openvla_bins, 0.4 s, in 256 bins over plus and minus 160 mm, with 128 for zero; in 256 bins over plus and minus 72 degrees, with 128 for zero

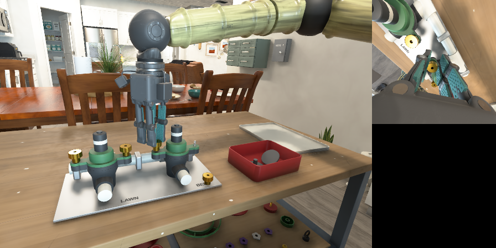R -84 27 509, -4 95 30, 49 -25 83, 23. Camera 1105, 4 -95 -31

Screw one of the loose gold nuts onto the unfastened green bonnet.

135 127 132 125 201 151 76
